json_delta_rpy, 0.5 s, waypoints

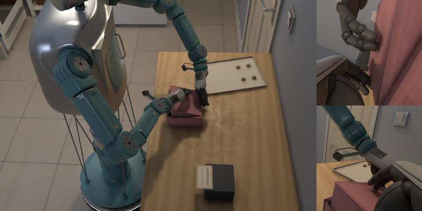R 368 8 91, -2 60 -80, 86 42 30, 91, tips 13 -6 124, 21 99 125, 4 100 126. L 501 21 56, 34 -36 -87, 10 93 -34, 36, tips 15 -21 124, 22 -72 126, 4 -72 125. Base. Camera 430 -1081 1309, -9 65 -76, 100 7 -5

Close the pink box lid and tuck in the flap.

{"right": {"position": {"x": -3.2, "y": -1.9, "z": -5.9}, "rotation": {"roll": 0.2, "pitch": 5.1, "yaw": 0.0}, "grip": 0.93, "thumb": {"thumb_x": 2.3, "thumb_y": 1.3, "thumb_z": -0.2}, "index": {"index_x": -0.1, "index_y": -0.8, "index_z": 0.0}, "middle": {"middle_x": 0.0, "middle_y": -1.0, "middle_z": 0.0}}, "left": {"position": {"x": 0.1, "y": 0.1, "z": -0.1}, "rotation": {"roll": 0.0, "pitch": -0.1, "yaw": 0.0}, "thumb": {"thumb_x": -0.1, "thumb_y": 0.2, "thumb_z": 0.0}, "index": {"index_x": 0.0, "index_y": -1.0, "index_z": 0.0}, "middle": {"middle_x": 0.0, "middle_y": -0.2, "middle_z": 0.1}}, "base": {"forward": 0.0, "left": -0.1, "turn_left": 0.0}}
